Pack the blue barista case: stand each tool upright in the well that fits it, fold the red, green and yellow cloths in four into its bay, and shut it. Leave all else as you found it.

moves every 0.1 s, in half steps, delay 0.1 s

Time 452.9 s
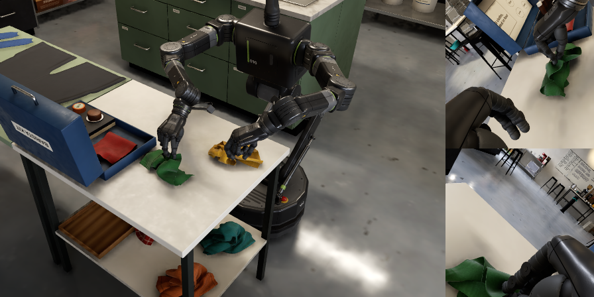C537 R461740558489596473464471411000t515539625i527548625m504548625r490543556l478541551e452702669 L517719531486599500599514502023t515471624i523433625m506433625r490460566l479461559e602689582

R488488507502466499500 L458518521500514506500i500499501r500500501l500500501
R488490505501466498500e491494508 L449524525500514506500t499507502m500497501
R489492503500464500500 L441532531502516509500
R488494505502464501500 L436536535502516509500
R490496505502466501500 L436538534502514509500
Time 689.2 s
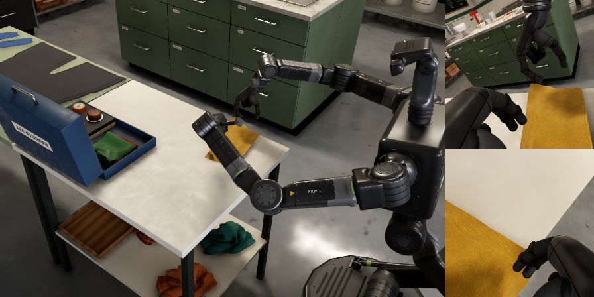C537 R532741622519596482410525536054t515512624i524581625m506582625r490540566l479539559e621701632 L507734578522593528504528404050t515486625i524421625m507421626r490460566l478461559e539719484

R561466468507492533500 L562476480508468502500e504518420
R561466470508490531500e581508544 L564476481507468504500e506508429
R561466470508490531500e577506537 L562478480505468504500
R559466467508490531500e577506531 L564474479506466502500
R561468468507490533500 L564478481506466502500
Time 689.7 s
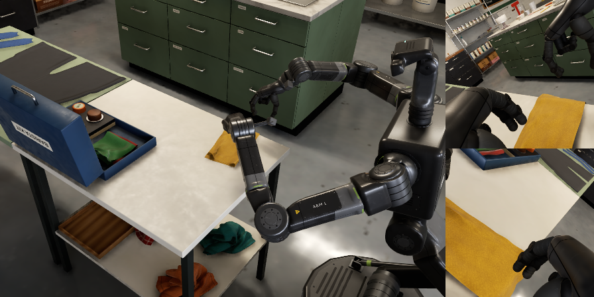C537 R546733615491599489405495530054t515512624i524581625m506581625r490540566l479539559e642704645 L522729573509592538530534411050t515486625i524421625m507421626r490460566l478461559e540724464

R561466470507490533500 L562476480507466504500
R561470470508490531500 L562478480507468504500
R558470471508490531500 L560476480507468504500
R551472473506492529500 L553480482505470504500
R542478479504494522500 L541482487506476502500
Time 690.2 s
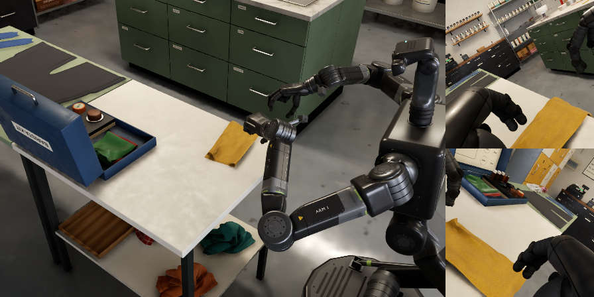C537 R560725607463593494409465521054t515512624i524581625m506581625r490540566l479539559e661707650 L537723568493589544553541426050t515486625i524421625m507421626r490460566l478461559e542726458

R525486486503496511500 L525490493502486501500
R510494495501498504500 L509494496500494500500
hold
L501498498
hold
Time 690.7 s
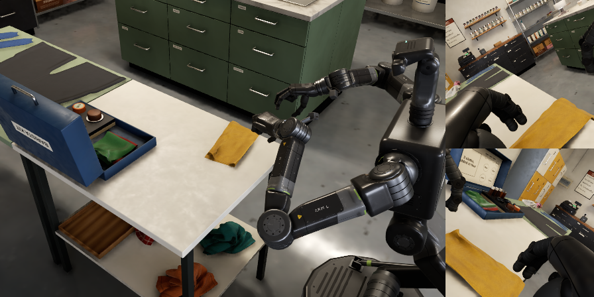C537 R564723605456590494411458518054t515512624i524581625m506581625r490540566l479539559e669708651 L541721567488589545559542431050t515486625i524421625m507421626r490460566l478461559e542727461

hold
hold
L501500498
L499500498
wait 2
L500500500t500498500m500501500
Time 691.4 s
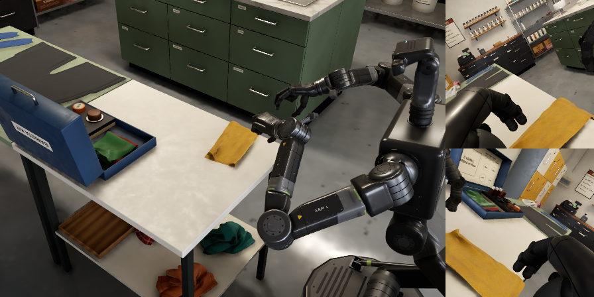C537 R564723605456590494411458518054t515512624i524581625m506581625r490540566l479539559e669708651 L541722567489589545559542431050t515486625i524421625m507421626r490460566l478461559e542727461

L489506503495496496500t500494500i500506500m500505500
L476514505489492495500i500510500
L456522508484488491500t500495500i500505500m500505500
L442528512479484488500t500496500i500504500m500505500
L438532513477482487500t500496500i500502500m500505500
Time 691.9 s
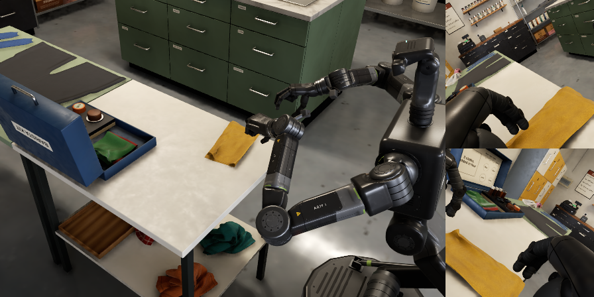C537 R564723605456590494411458518054t515512624i524581625m506581625r490540566l479539559e669708651 L534726568491593536565533432037t515480625i524428625m507426625r490460566l478461559e542727464

L438534513475482486500t500497499m500502499l501500500
L436536513475482486500t501490498i500506499m499505498r500500498l501500499
L436534513477482487500t500497500i500501500m500502500r500500501l501500500
L436534513476482489500t500494499i500502500m500504500r500500499l500500499
L436534513474482488500t499504501i500497501m500498501r500500501l500500501
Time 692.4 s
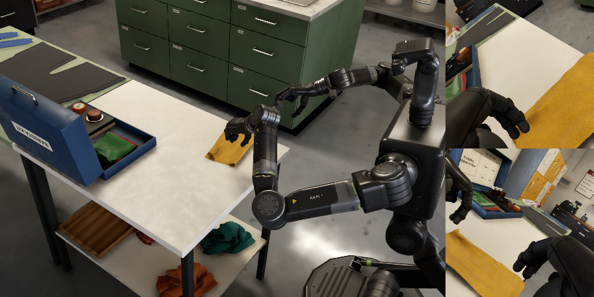C537 R564723605456590494411458518054t515512624i524581625m506581625r490540566l479539559e669708651 L517735571499599514578509439024t516472624i524433625m506432625r490460566l479461559e539723475

L437534515476482489500
L440534514479482488500
L454534509484486491500
L469530506491492495500
L484526504496498501500
